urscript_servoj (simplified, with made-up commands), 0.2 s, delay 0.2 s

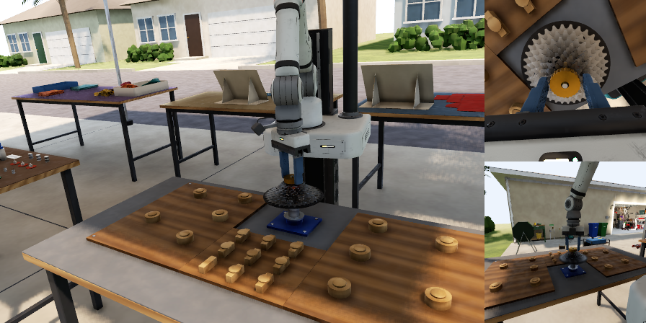R joints -11 29 120 1 31 51, 501 89 132, 1 1 -100, -64 -77 -1, 50. Torso joints 578. Base. Camera 1446 383 514, -86 -40 -32, -39 92 -9
servoj([-0.1955, 0.4974, 2.0989, 0.0103, 0.5373, 0.8823])
rq_move(139)
set_torso([0.578])
set_base([0.000, 0.000, 0.0000])

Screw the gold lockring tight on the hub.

servoj([-0.1984, 0.4989, 2.0964, 0.0047, 0.5432, 0.0134])
